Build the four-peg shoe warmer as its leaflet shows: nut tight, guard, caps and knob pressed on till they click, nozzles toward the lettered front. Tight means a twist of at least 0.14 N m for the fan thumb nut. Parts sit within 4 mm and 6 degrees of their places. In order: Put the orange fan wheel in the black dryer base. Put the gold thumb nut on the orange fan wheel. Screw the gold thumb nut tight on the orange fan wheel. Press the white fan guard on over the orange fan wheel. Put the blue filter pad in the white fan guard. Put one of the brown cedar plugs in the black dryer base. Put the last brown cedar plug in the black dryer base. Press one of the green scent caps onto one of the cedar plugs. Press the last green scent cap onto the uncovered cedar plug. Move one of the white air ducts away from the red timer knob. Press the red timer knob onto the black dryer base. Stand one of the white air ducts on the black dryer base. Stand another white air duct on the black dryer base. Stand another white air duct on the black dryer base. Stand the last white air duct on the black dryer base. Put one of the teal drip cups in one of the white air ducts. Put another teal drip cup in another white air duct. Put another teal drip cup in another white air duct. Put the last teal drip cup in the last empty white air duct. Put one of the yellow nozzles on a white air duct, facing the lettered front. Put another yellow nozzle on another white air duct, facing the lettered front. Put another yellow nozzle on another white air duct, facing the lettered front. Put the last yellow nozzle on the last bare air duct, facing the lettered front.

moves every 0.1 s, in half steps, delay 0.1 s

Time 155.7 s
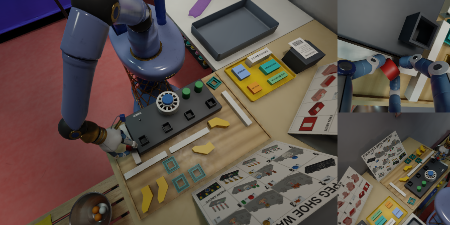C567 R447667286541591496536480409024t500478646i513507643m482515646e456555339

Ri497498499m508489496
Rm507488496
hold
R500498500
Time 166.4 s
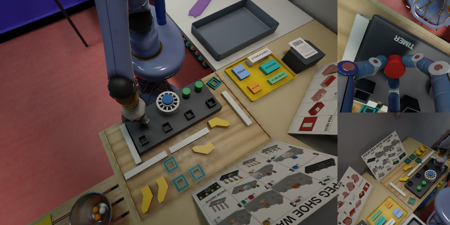C567 R456659313494600503589504545024t500481646i518511646m483510646e467534365

R500512500e500506486
R500510500
R500510500
R500512500
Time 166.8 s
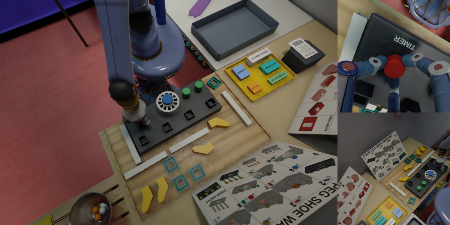C567 R456661313495600503589503545024t500481646i519511646m484510646e467535363

R500512500
R500512498
R500510498
R500510498
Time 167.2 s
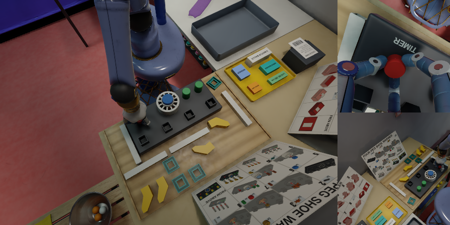C567 R456664313495600503589503545024t500481646i519510646m484510645e467536361

R500512498
R500512498
R500500498i473484483m522487486
hold
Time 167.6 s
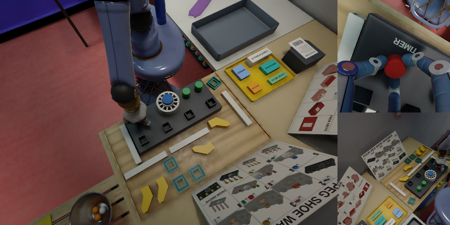C567 R456664313495600503589503545023t500481646i520510646m485510645e467537361

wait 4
Rt500516492i477487487m518489490
R500500498502500500500t500506497i491495496m507496497
Rt500499500i500500501m500500501
Rt500499500i501500500m499500500
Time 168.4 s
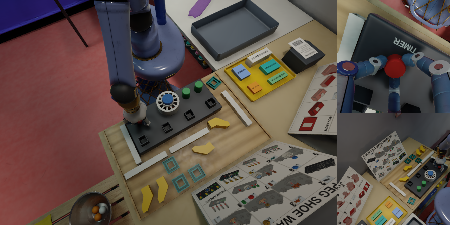C567 R456664313495600503589503545024t500481646i520511647m484510645e467537361

Rt500498500i501500500m498500500
Rt500498500i501500499m498501499
Rt500495500i503502499m495503500
Rt500495500i503503499m493503500
Rm494503501
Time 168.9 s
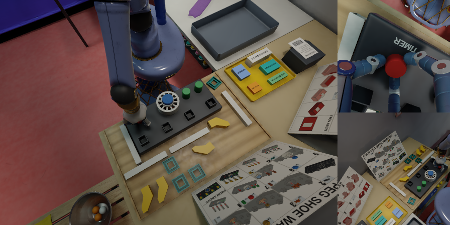C567 R456664313495600504589503545032t500477646i523512647m482512645e467537361

Rt500498500i500501500m494502501
Rm495502502
hold
R500498500m496502502
R502488500500506500500m496502502
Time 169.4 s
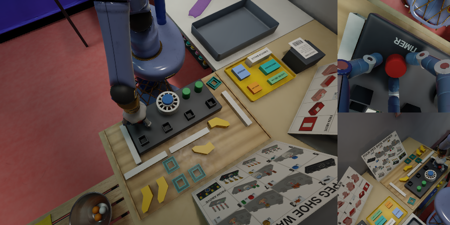C567 R456664313495600504589503545039t500473646i525514646m477513646e467537361

R510472499498512500500
R535452493498522502500m501500500
R565440489498534502500t500496500i502501500m499500499
R593440485498552502500m500500499
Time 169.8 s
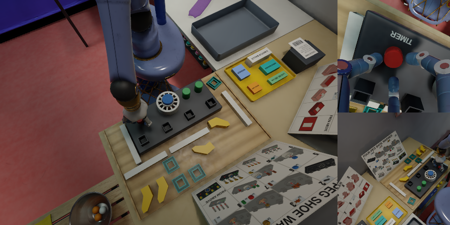C567 R459658312495600503593504537042t500473646i525514646m473515647e469534365

R608446489498566502500
R618462494498580502500
R619480498500590500500
R613494500500596500500
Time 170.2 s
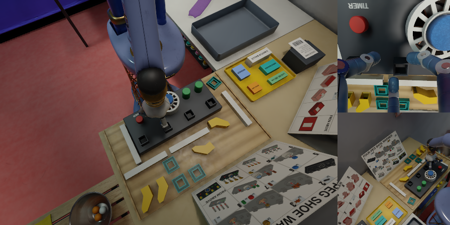C567 R485646310494600504598507481046t500469646i526515646m474515646e479533371

R604502504500598502500
R596508509500598502500e560520498
R588512510501598504500
R587514512501598508500
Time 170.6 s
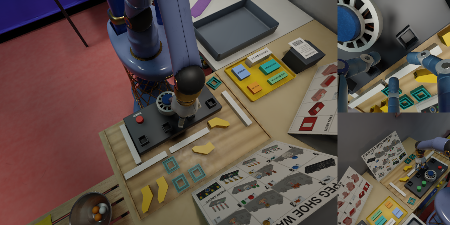C567 R504647311495600507567508426046t500469646i526515646m474515646e489536371

R587514514499598510500
R587514516497596510500
R589516518498598512500
R598518521498596512500
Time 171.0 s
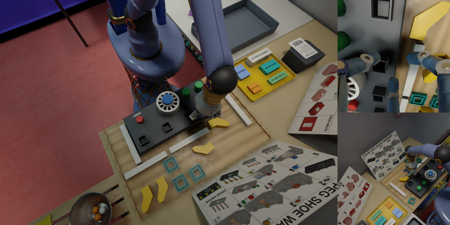C567 R523650314493599509499509400046t500469646i526515646m474515646e502542372

R609522525496594513500e578550523
R613526529495584511500
R615530530495574507500
R598538525495556505500
